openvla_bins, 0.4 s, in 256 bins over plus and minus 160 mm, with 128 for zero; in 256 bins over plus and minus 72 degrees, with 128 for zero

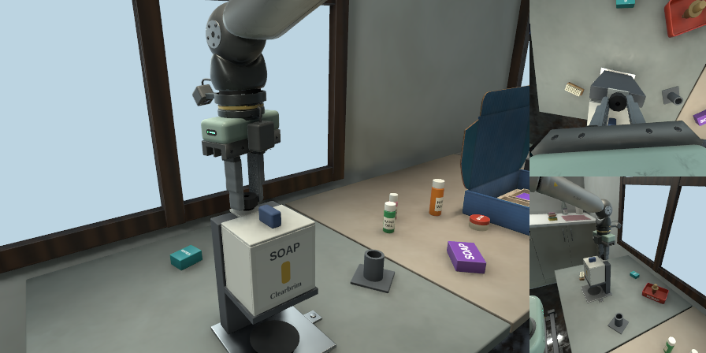R -26 30 531, 4 95 32, 65 -27 71, 31. Camera 413, -4 -95 -31

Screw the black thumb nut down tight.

128 128 128 128 128 128 94
